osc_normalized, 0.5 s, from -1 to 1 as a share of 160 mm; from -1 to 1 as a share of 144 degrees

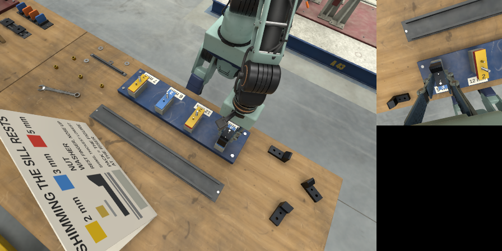R 411 182 86, 0 0 -100, -1 -100 0, 29. Base. Camera 752 194 689, -43 -20 -88, -55 83 8

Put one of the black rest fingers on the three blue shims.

[0.000, 0.000, -0.006, 0.000, 0.000, 0.000, 0.40, 0.000, 0.000, 0.000]
